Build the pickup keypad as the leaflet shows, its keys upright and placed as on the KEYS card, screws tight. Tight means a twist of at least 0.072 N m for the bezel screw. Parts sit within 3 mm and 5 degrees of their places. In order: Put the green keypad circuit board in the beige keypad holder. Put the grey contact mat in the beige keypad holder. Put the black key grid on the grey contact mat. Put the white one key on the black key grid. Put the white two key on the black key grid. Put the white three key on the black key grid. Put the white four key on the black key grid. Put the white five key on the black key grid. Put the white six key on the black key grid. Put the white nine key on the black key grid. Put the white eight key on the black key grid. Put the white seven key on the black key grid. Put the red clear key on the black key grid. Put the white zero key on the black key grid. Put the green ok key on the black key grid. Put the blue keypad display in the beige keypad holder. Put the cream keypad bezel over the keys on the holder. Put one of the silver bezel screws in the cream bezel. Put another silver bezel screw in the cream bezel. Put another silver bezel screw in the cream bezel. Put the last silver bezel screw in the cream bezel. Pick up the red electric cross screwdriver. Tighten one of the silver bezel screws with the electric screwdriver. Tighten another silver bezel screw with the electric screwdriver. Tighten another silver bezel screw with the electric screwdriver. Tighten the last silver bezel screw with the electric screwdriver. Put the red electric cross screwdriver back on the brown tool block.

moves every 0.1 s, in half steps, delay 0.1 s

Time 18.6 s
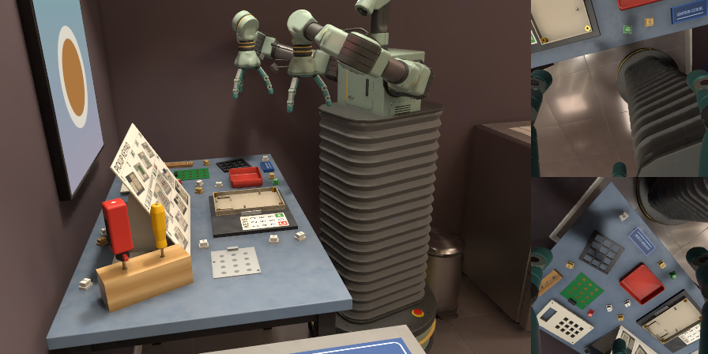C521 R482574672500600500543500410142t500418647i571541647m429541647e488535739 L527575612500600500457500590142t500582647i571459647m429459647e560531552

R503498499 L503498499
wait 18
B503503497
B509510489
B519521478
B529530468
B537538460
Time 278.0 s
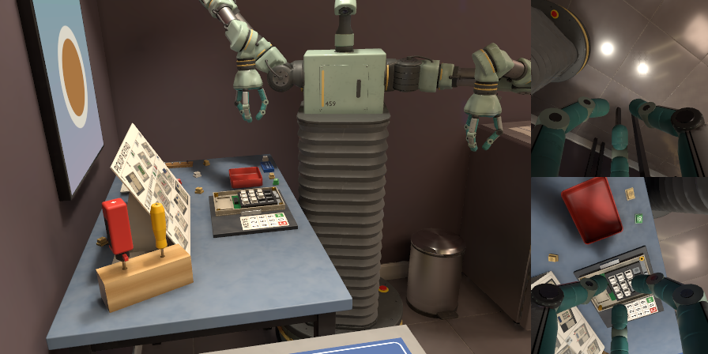C521 R485583610505600495575493434030t500477646i520511646m480512646e455489667 L650600565500600500595500469025t500520647i518490647m482490647e703560607

B507514471
B509520460
B511525450
B514529441
R503496502 B516532433
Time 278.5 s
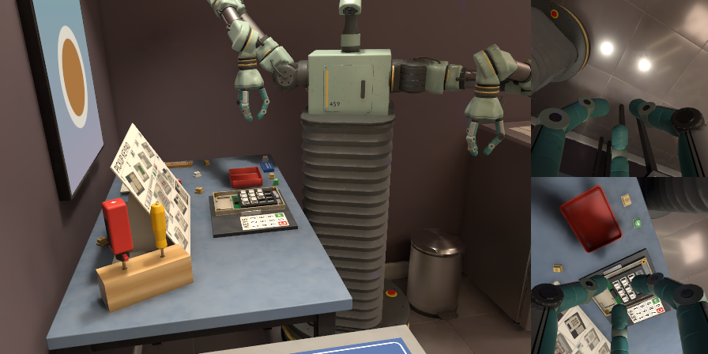C521 R486583614504600494567493426030t500477646i520511646m480512646e463489675 L645599551500600500591500458025t500520647i518490647m482490647e702560587

B518535426
B519538421
B520539418
B520540417
B521540418
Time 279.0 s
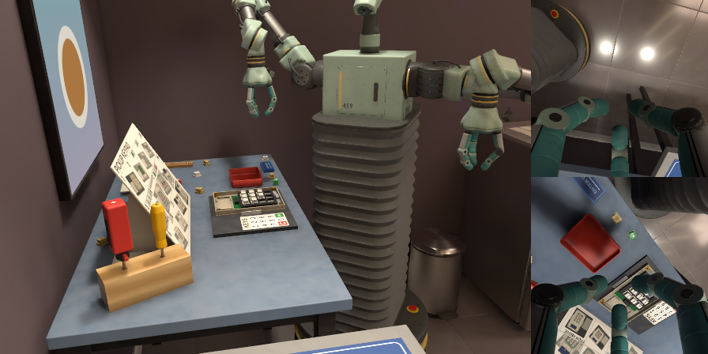C521 R492583625502600493545493411030t500477646i520511646m480512646e486489689 L629600522500600500576500436025t500520647i518490647m482490647e693560541

B520539419
B519537423
B517535428
B516532434
B514528441
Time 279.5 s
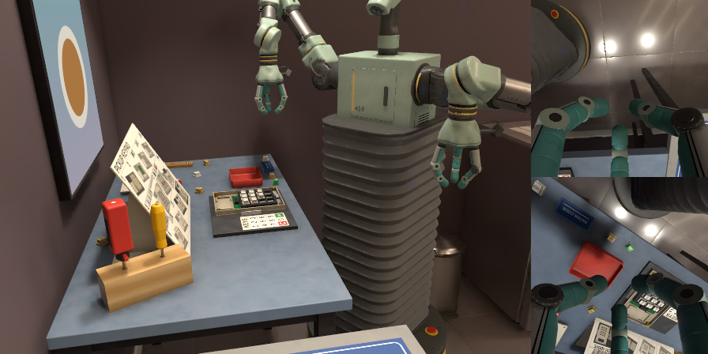C521 R502583633500600493518493402030t500477646i520511646m480512646e513489697 L604600496500600501555501417025t500520647i518490647m482490647e671560497

B511523451
B509519462
B506514473
B504508484
hold
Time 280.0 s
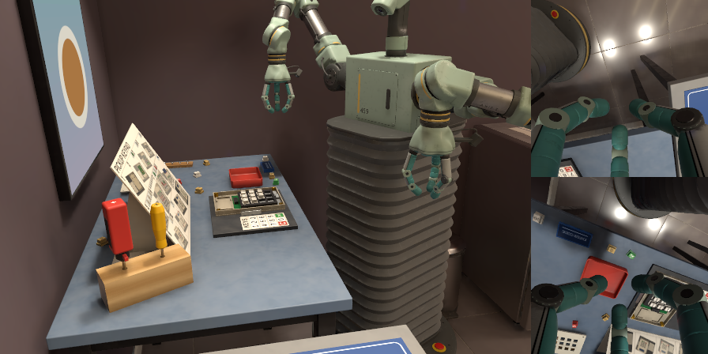C521 R508583637499600493502493400030t500477646i520511646m480512646e530489699 L586600485500600500541500409025t500520647i518490647m482490647e652560474

hold
hold
hold
hold
R487506501500482500500e469526513
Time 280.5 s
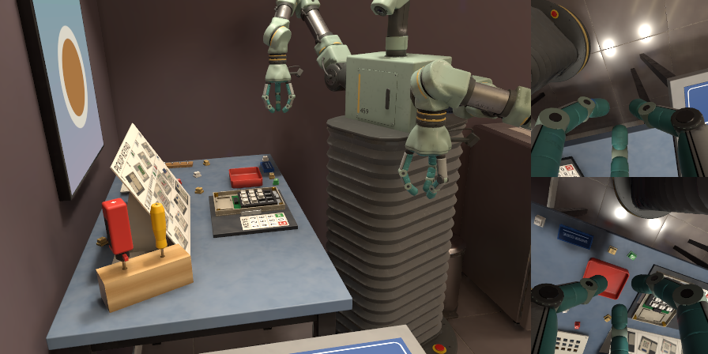C521 R508583638499600493501493400030t500477646i520511646m480512646e531489698 L585599485500600500540500408025t500520647i518490647m482490647e651560473

R471516504499462502500e444554529
R448530508501434503500e420576535
R432538511499416504500e423572524
R420546513499404504500e428562509
R417546511498398506500
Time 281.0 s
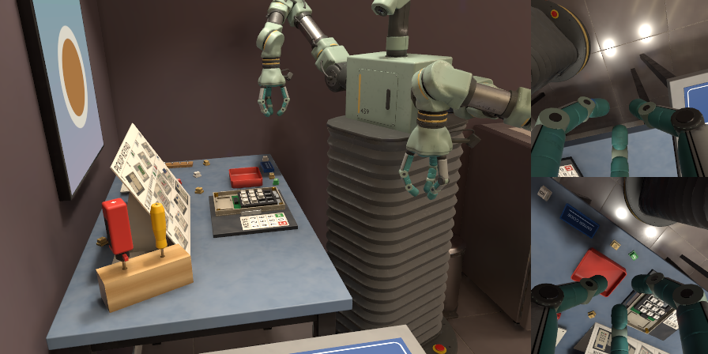C521 R501587638500600493531493405030t500477646i520511646m480512646e520499703 L585600484500600500540500408025t500520647i518490647m482490647e651560473

R418546509498396506500
R418546509497396508500
R420546510497396508500
R419548512497396508500
R417548511497394508500
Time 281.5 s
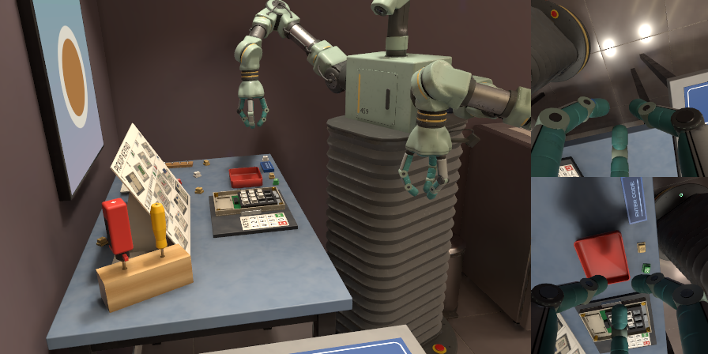C521 R484597640502600492587494451030t500477646i520511646m480512646e509509703 L585600484500600500540500408025t500520647i518490647m482490647e651560473

R418546509495394507500
R418546509495394507500
R418546509495396507500
R418546509494396508500
R418546509493396507500
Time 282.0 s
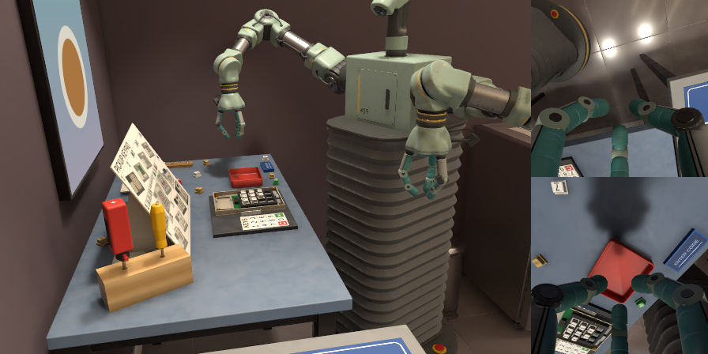C521 R466608642505600492597497524030t500477646i520511646m480512646e499518699 L584600485500600500540500408025t500520647i518490647m482490647e651560473

R419546512493396507500
R419546512493396507500
R418546509492394509500
R418546509492394509500
R418546509492396509500
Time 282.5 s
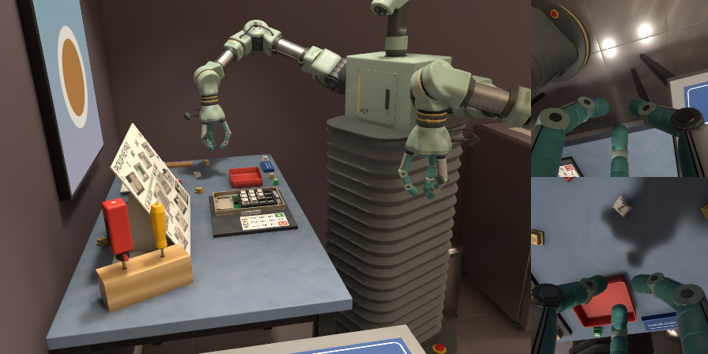C521 R449618644507599491555503583030t500477646i520511646m480512646e490527693 L584600485500600500540500408025t500520647i518490647m482490647e651560473

R421544509492400509500
R434538508493414507500
R449530506494432505500
R471516504495458504500
R489506502498478503500
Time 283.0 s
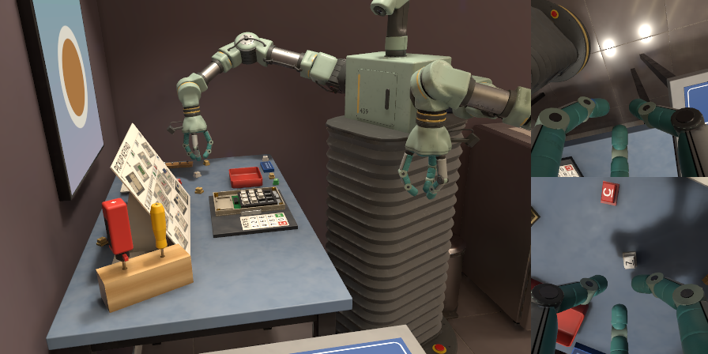C521 R433627646508599491491510599030t500477646i520511646m480512646e483537684 L584600485500600500540500408025t500520647i518490647m482490647e651560473

R499498502
hold
hold
hold
R502498501
R502500501
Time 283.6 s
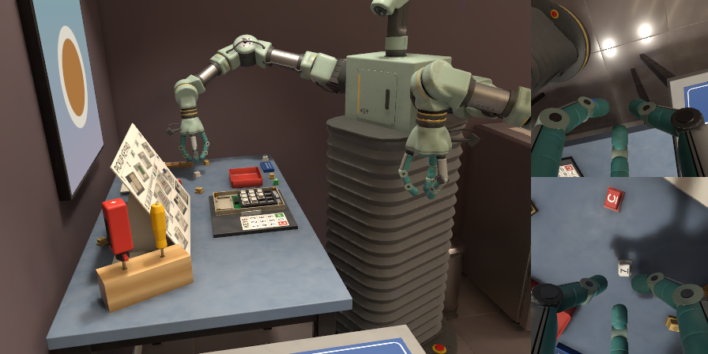C521 R431628646508599491482510598030t500477646i520511646m480512646e482538683 L585600485500600500540500408025t500520647i518490647m482490647e651560473

R502514501
R502530501
R502550501
R502560501e487526474
R503556502e486512461
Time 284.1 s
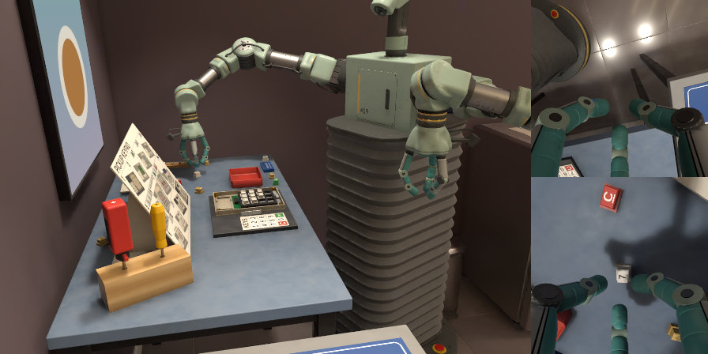C521 R431634646508599491482510598030t500477646i520511646m480512646e481540682 L585600485500600500540500408025t500520647i518490647m482490647e651560473

R502542501e487500455
R502522501e491496464
hold
hold
hold
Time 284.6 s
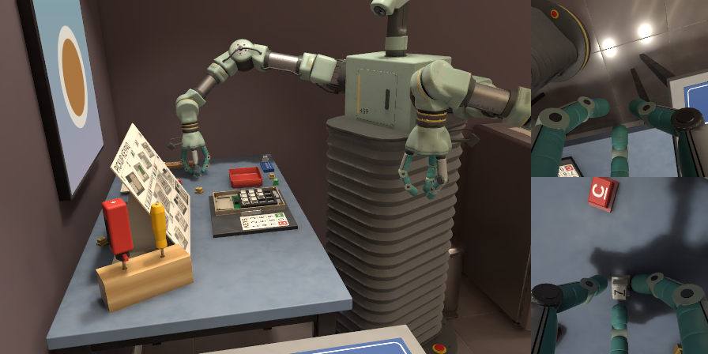C521 R431641646508599491482510598030t500477646i520511646m480512646e479541676 L584600485500600500540500408025t500520647i518490647m482490647e651560473

hold
hold
hold
R504496498
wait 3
R502496501t500503500i497498500m503498500
Rt500508500i494497500m507496500
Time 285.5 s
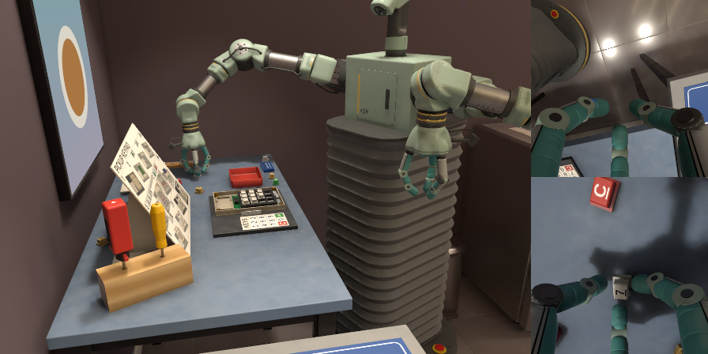C521 R431641646508599491482510598030t500477646i520511646m480512646e479541676 L585600485500600500540500408025t500520647i518490647m482490647e651560473

Rt500504499i495497498m505497498
Rt500502500i498499500m502499500
Rt500504501i497498501m503498501
Rt500503501i498499501m502499501
Rt500504500i496498500m504498500
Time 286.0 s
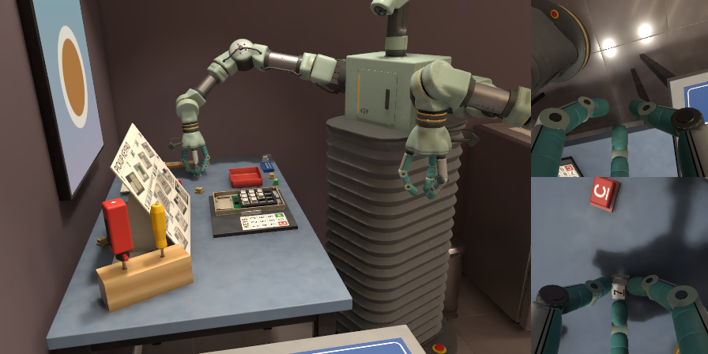C521 R431641646508599491482510598019t500483646i515509646m485509646e479541676 L584600485500600500540500408025t500520647i518490647m482490647e651560473

Rt500504497i494496496m505497497
Rt500510494i487492492m511494493
Rt500511493i485490490m513493491
Rt500509495i489492493m509495494
Rt500508496m508495495
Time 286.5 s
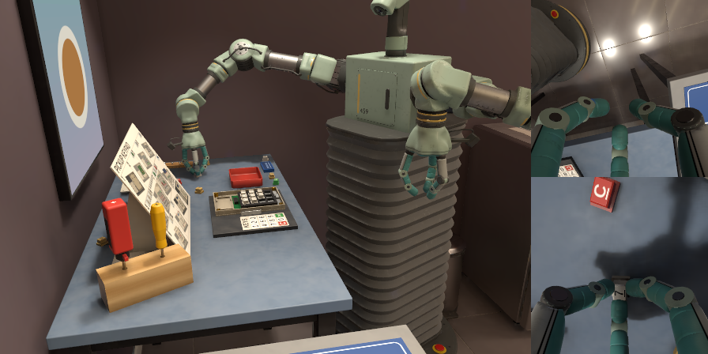C521 R431641646508599491482510598012t500486645i513508646m489506645e479541676 L584600485500600500540500408025t500520647i518490647m482490647e651560473

Rm508496496
hold
hold
hold
R502494501
R502478501
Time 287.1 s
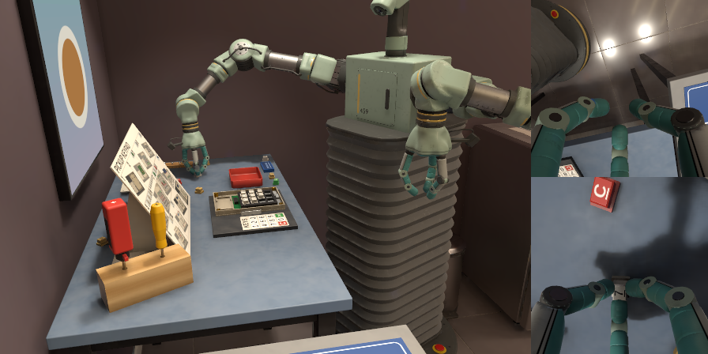C521 R431641646508599491482510598012t500485645i513508646m489506645e479541676 L584600485500600500540500408025t500520647i518490647m482490647e651560473

R507460497500504500500
R521454480502518501500
R538458458506534502500
R557470432508552503500
R571478415509566504500t500509496i489490493m509495496
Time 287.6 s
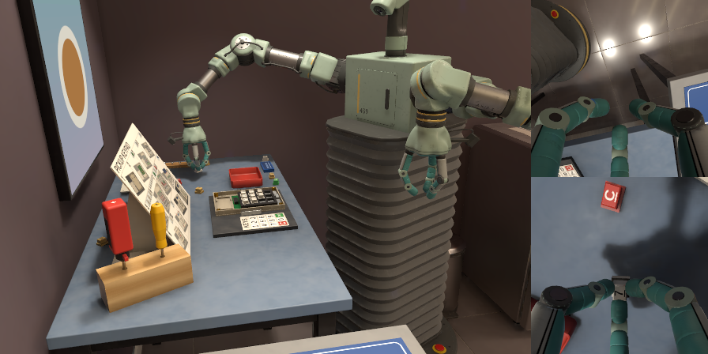C521 R434635643507599491490510599012t500485645i513508646m489506645e480535676 L584599485500600500540500408025t500520647i518490647m482490647e651560473

R580484405508574506500
R583486401510578507500t500511495i487489491m511495494e512438411
R580486405507576507500t500513494i485489490m512494493e511452418
R577488410504572508500t500514493i484489489m513493492e508472435
R575488413502570508500e502490455
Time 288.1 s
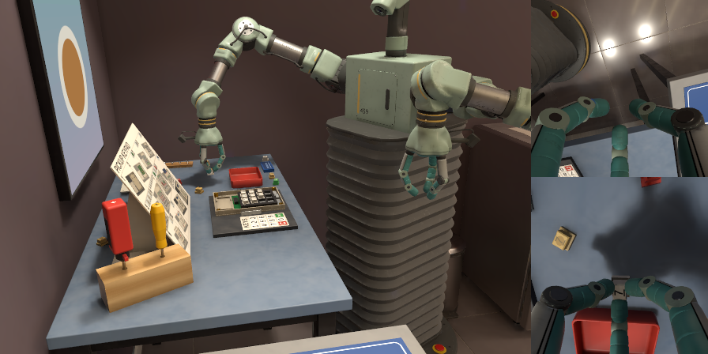C521 R450632622498600497543503590012t500486646i513507645m489506645e483519658 L585600484500600500540500408025t500520647i518490647m482490647e651560473

R575490413502572508500t500513493i484488489e494510469
R577488410502574508500e487526474
R577488405500576510500e480542472
R579488404499578512500e475560466
R577488405498576513500e471576465
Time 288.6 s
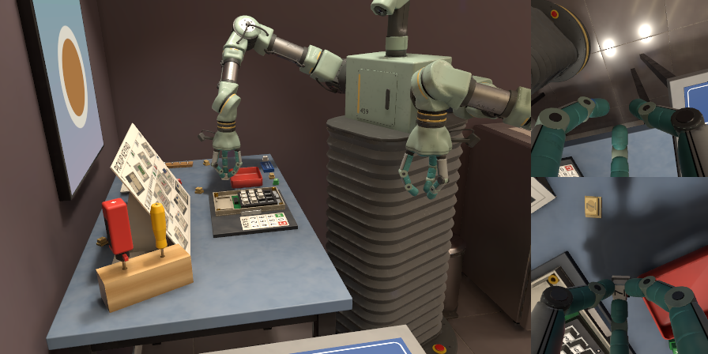C521 R463630605492600501578505562012t500486646i513507645m489506644e482522653 L585600485500600500540500408025t500520647i518490647m482490647e651560473

R558488430496560512500e476568471
R533492462e485544483
Re495520494
Rt500509496i490491493m506497497
hold
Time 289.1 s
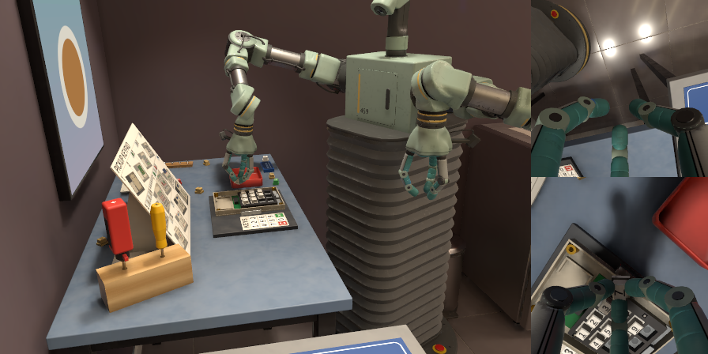C521 R474628591486599504595512529012t500486646i513507645m489506644e478532648 L585600484500600500540500408025t500520647i518490647m482490647e651560473

hold
hold
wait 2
R499498504
hold
hold
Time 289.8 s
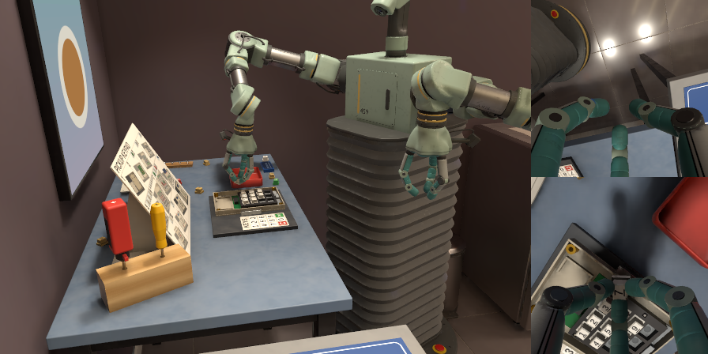C521 R474628591486599504595512529012t500485646i513507645m489506645e478532649 L585600484500600500540500408025t500520647i518490647m482490647e651560473

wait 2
R499496504500502500500
R495494511
R488488518500504500500
R480482530500504500500
R470474540500506500500
